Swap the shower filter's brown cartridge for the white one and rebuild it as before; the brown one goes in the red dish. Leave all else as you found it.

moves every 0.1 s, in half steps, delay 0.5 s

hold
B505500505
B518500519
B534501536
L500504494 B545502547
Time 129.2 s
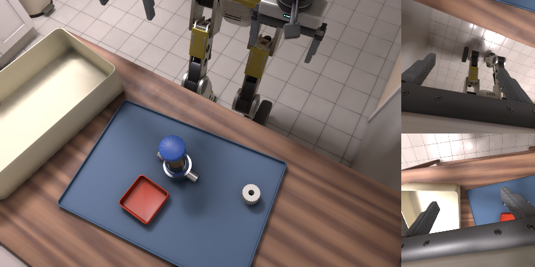C564 R455625389500600500591500458110e406582440 L539634364500600500409500542110e609570379

R500502494 B547502548
B540501541
B526501527
hold
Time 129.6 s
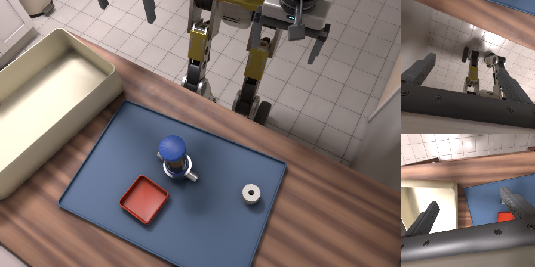C564 R456625383500600499592500461110e406582435 L540633362500600500408500538110e610570378

hold
R500498506 L498496504
hold
hold
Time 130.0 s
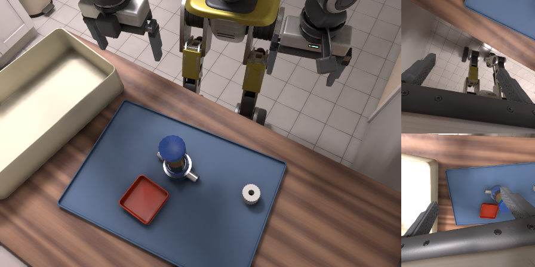C564 R461625357500600500596500474110e404582403 L547634347500600501403500526110e614570373

hold
hold
Le497492503
Le490474512
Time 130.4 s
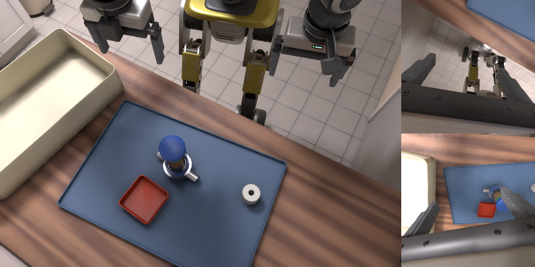C564 R461625357500600500597500474110e404582398 L548633347500600500403500525110e614570372

Le482456522
Le477450528
Le472448529
Le468448530
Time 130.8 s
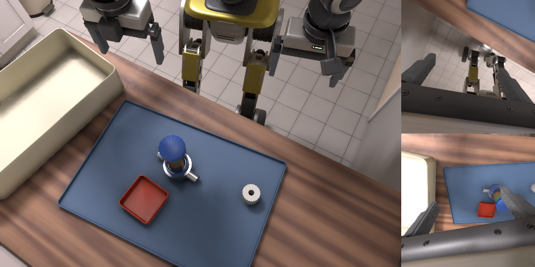C564 R461625356500600500597500474110e404582398 L548634346500600500403500525110e614570372

Le465448530
Le459450530
R500502500500500500460 L500500500500500500472e458454531
R503514494502514493460 L503502500498496513500e506490524
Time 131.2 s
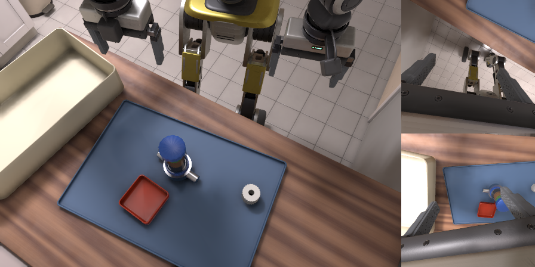C564 R461625356500600500597500474110e404582398 L547634346500600500403500525110e611562376

R506532486506532483460 L510504499496488528500e574546518
R509552478509548475467 L507506504500482547500e617586522
R511566471511560468500 L493506513502482558500
R510570466511568465500 L469494529511484567500
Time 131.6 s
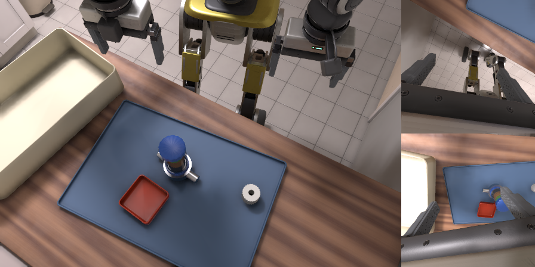C564 R461625356500600500597500474110e404582398 L547634346500600500403500525110e604551383

R510570466511568465500 L453482544522486573500
R509560469511558471500 L452474545528492565500
R506546475508546476500 L458470540525500550500e531604504
R505538479506538480500 L462468533524504540500e514572498
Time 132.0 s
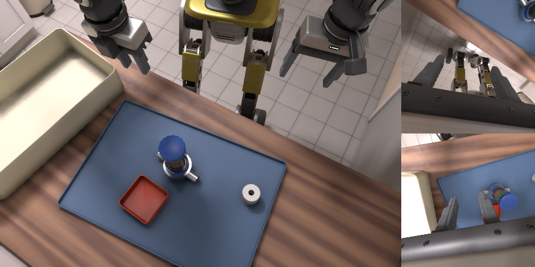C564 R463633353514599503586489450037e402587399 L548634347475597498404475516082e615558388

R505538482506536480500 L465466533526506539500e507572493
R506546475508546476500e488528517 L463452540533514546500e501614477
R507556466509558469500e487534518 L460436548539524554500e484646463
R507564461511566465500 L459434547535536549500e457648439
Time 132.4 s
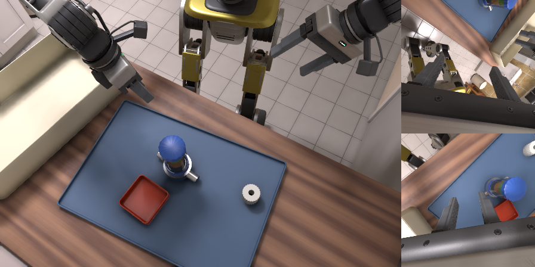C564 R465646347536593500555479419037e398598401 L541631354436577506423436503082e634587393

R504568461511568465500 L465446536527542540500e434628427
R503568459511568465500 L464472517509542527500
R503568459511566465500 L459504500491538511500
R501558466511556471500 L448536477475530494500
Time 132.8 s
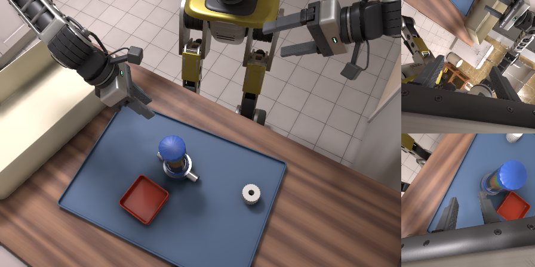C564 R466655342549587492524478405037e395604404 L533623362416550523447416491082e636606392

R501542475506544478500 L442562456461520482500
R502522484503526486500 L442574439453510473500
L447578426450504470500
L450574418450500467500
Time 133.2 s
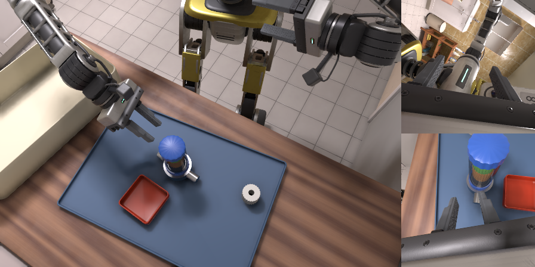C564 R467670332561572469465489407037e393613407 L524612369419518556471405488082e624633377

R500500500 L453568412452500466500e442456450
L455560408452500466500
L456556407453500465500
L452548414459502465500
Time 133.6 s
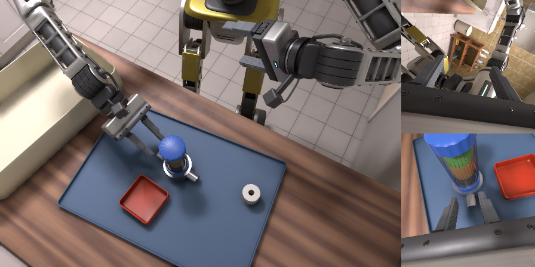C564 R467678328561565455441500420037e394619408 L512625359432545558457412519082e605637360

L450540423463504463500
L448534439469506464500
L445530453474506464500
L445526462478506465500
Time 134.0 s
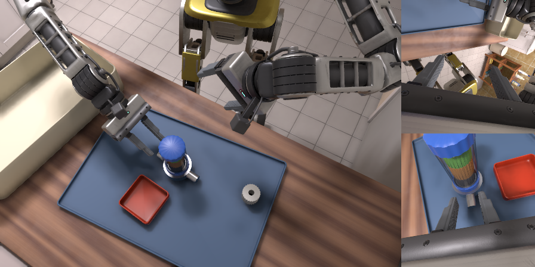C564 R467678328561565455441500419037e394619408 L502639341449577537439436547082e591629349

L446520469477506467500
L455512476480504472500
L468504481484504480500
L483500488489502488500
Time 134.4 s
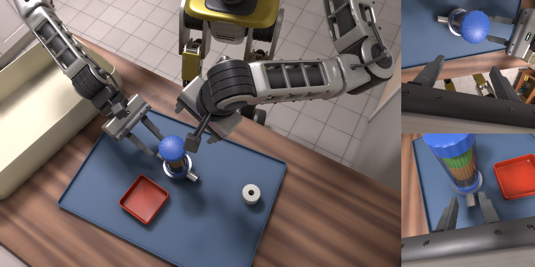C564 R467678328561565455441500419037e394619408 L491648326474595517428469562082e571620342

L493500496
hold
hold
hold
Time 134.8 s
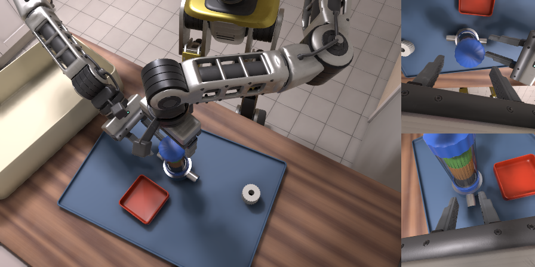C564 R467678328561565455441500419037e394619408 L481651320497600503427495568082e550612343

hold
R503510497 L500510500500508500500
R507520496 L500520503500514500500
R510526493501498501500 L500530503500518500500
R510528493 L500536503501516501500
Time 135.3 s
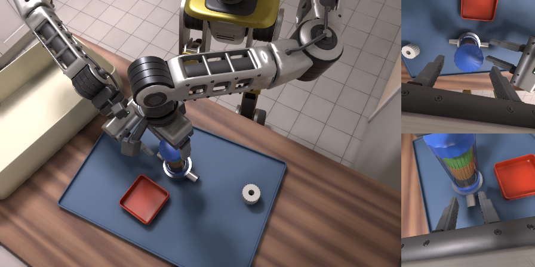C564 R467678328561565455441500419037e394619408 L479651319500600500427500568082e545610344

R507528496 L500544500500510500500
R503528500 L500544500
R500520500 L499536501
R500514500 L500526500
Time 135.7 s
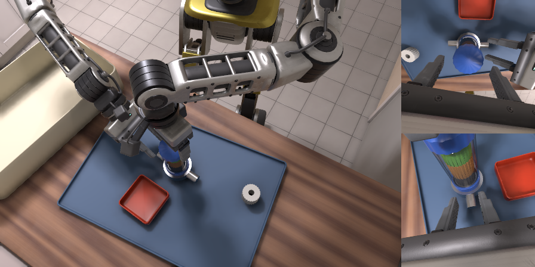C564 R468680327561565455441500419037e395620407 L479653319500600500431500572082e546611344

R500510500 L500516500
R500508500 L500510500
hold
L500502500
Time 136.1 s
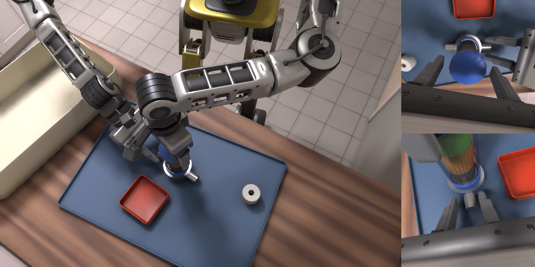C564 R470687326561566456442500419037e397623405 L479663320500600500437500577082e546615344

R500500500500500500463 L500500500500500500465
hold
hold
hold
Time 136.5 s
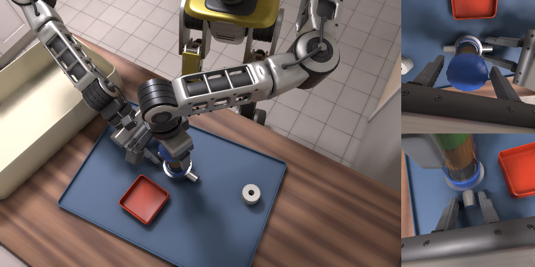C564 R470689326561566456441500419037e397624405 L479666320500600500436500577082e547617344

hold
hold
hold
hold
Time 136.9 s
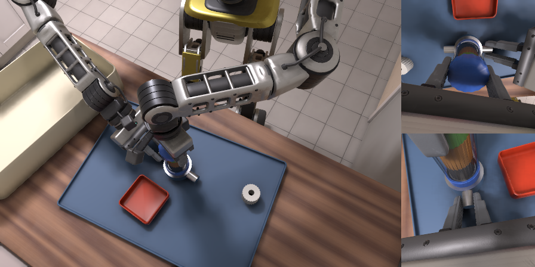C564 R470689326561566456441500419020e397625405 L479666320500600500436500577059e547617344

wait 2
L499498501501454501500
L499498501501408501500
L499498501499386501500
L499498501499384501500
L500498500500384503500e497518503
L500498500500386503500
L500498500500386503500
L500498500499386501500
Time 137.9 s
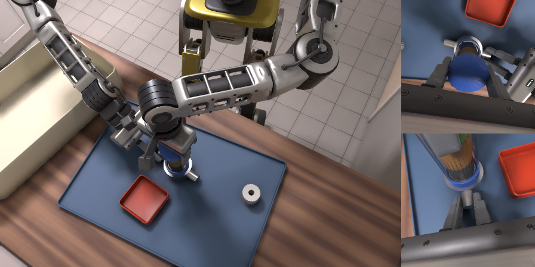C564 R470689326561566456442500419020e397625405 L479666320500600500411500545059e546618344

L500498500499384501500
L500498500499384501500
L500498500499386501500
L500498500499386501500
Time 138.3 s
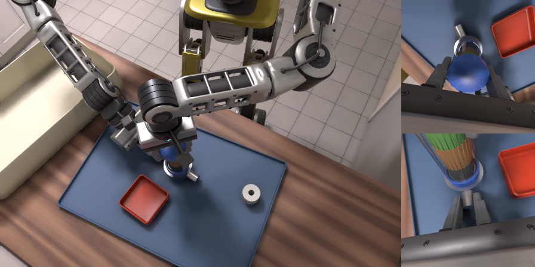C564 R470689326561566456442500419020e397624405 L479666320500600500407500463059e546621345

R500500500 L500498500499386501500e494516505
L500498500500386500500
L500498500500386500500
L500498500499384501500e501500499
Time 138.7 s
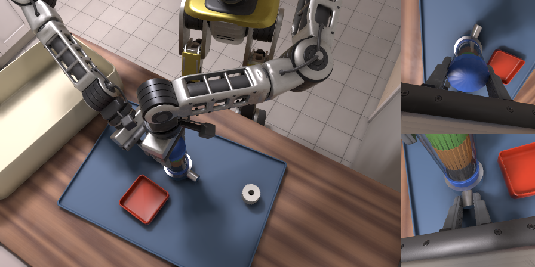C564 R470689326561566456442500419020e397624405 L479666320500600500466500406059e546622345

L500498500499384501500
L500498500500386500500
L499498501500386500500e503496500
L499498501499386501500
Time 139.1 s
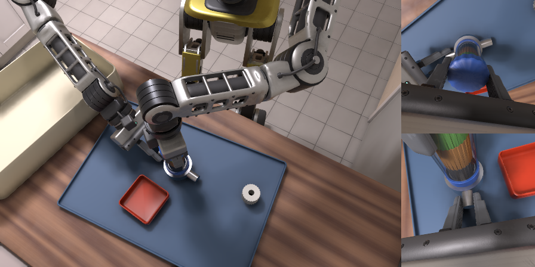C564 R470689326561566456442500419020e397624405 L479666320501600500546500411059e544625346

R500500500500500500500 L499498501499386501500
L499498501500386500500e500498500
L499498501500386500500
L500498500500386503500
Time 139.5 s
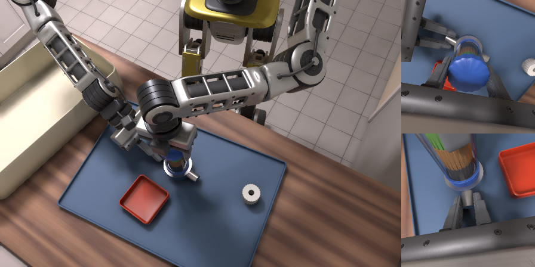C564 R470689326561566456442500419020e397625405 L479666320500600500597500475059e544626347

L500498500500384503500e504500499
L499498501501392501500
L499498501500432500500
L499498501500474500500
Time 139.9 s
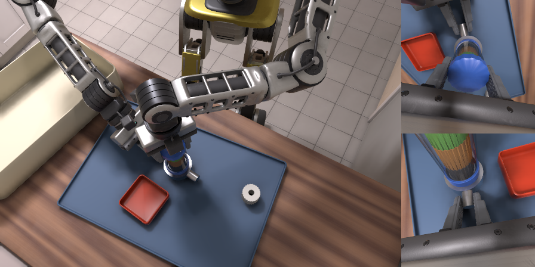C564 R470689326561566456442500419020e397625405 L479666320501600500583499555059e544625347

hold
hold
L500500500500512500512
L500500500500530500500
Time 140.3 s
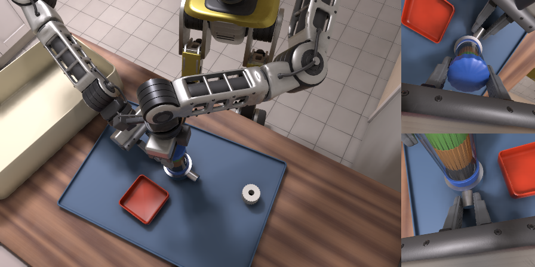C564 R470689326561566456442500419020e397625405 L479666320500600500520500598059e544626347

L500500500500564500500
L500500500500594500500
L500500500500610500500
L500500500501614499500
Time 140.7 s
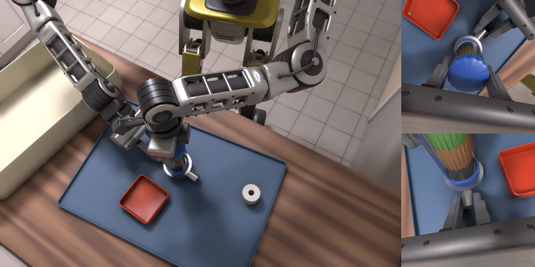C564 R469689326561566456442500419020e397625405 L479666320500600500516500599059e544626347

L500500500501614499500
L500500500500614500500
L501500499500614500500
L501500499500614500500
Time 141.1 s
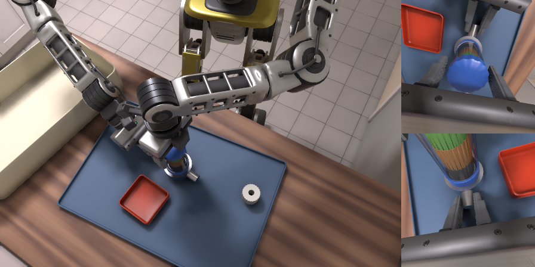C564 R470689326561566456442500419020e397624405 L479665320500600500563500577071e545624346

L500500500500614500500
L500500500500614500500
L500500500500614500500
L500500500500614500500
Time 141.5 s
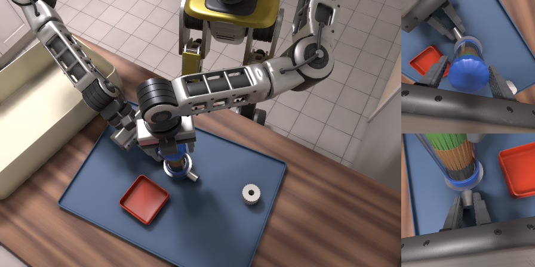C564 R470689326561566456442500419020e397624405 L479665320500600500600500505071e545621345

L500498500500616500500
L500500500500616500500
L500500500500614500500e499496499
L500500500499614499500
